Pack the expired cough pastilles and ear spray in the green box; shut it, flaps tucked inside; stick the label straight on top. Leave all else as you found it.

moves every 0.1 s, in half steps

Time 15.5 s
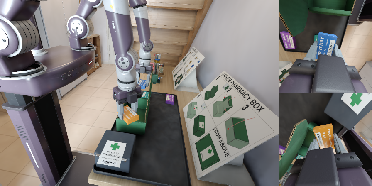C529 R491588366502600506413505451050e467465360 L509590443498600494403500524051e483469447

R517508570504566505500 L475500477500482500500
R518508571503564503500 L478502471498482501500
R518506571503564503500 L483500467498484501500
R518506571503566503500 L486500468500484500500
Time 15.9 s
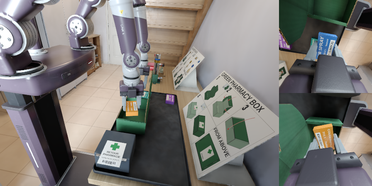C529 R494591381502600506400502496050e469467370 L505591437499600493401500512051e483468444

R518506568504566505500 L489500465500486500500
R517506564504560502500 L490500466500486500500
R512504542503538500500 L492500478
hold
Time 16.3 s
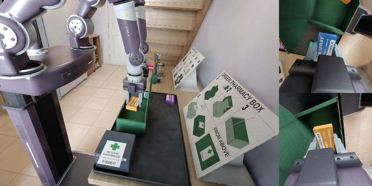C529 R497592391502600506405500531050e470470378 L504592432500600493400500504051e482468439

hold
hold
hold
hold
R502534506
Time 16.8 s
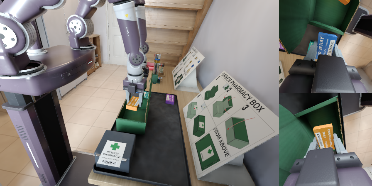C529 R497592391502600506405500531050e470471378 L504592432499600493400500504051e482468439

R505568512
R504582515
R506572513
R505558512502498499500
